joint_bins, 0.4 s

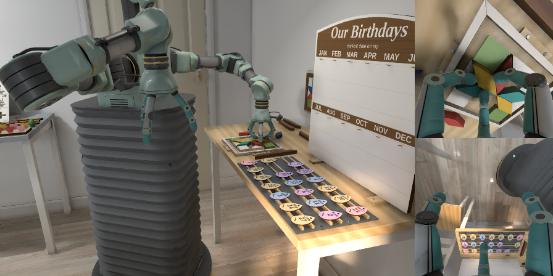R joints 99 81 -71 139 -118 136 101, 276 -353 257, 0 0 -100, 0 100 0, 142, tips 0 -82 147, 71 41 147, -71 41 147. L joints 85 53 -106 108 -121 83 -53, 453 279 26, 0 -5 -100, 9 -100 5, 32, tips 0 27 133, 20 -11 132, -19 -10 132. Torso joints 317. Base. Camera 604 -1030 468, -28 91 -31, 96 28 -4

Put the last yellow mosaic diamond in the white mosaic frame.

128 128 128 128 128 128 128 255 128 128 128 128 128 128 128 128 128 128 128 128 128 128 128 128 57 128 133 130 130 125 129 127 126 129 128 128 128 128
